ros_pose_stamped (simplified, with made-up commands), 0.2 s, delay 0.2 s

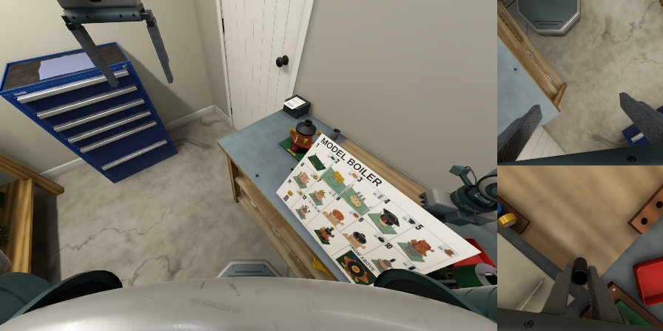R 300 -555 91, 0 0 -100, -37 -93 0, 25. L 566 274 443, 0 0 -100, -16 99 0, 128. Base. Camera 127 -2 655, 59 0 -80, 0 -100 0
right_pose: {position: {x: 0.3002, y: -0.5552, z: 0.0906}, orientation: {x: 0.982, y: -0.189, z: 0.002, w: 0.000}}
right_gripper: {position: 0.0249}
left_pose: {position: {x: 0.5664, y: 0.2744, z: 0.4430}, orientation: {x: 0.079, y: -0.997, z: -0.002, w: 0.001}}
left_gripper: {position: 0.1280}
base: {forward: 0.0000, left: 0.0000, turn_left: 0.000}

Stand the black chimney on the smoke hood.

right_pose: {position: {x: 0.3731, y: -0.5055, z: 0.1425}, orientation: {x: 0.985, y: -0.175, z: 0.002, w: -0.001}}
right_gripper: {position: 0.0011}
left_pose: {position: {x: 0.5670, y: 0.2746, z: 0.4427}, orientation: {x: 0.079, y: -0.997, z: -0.001, w: 0.001}}
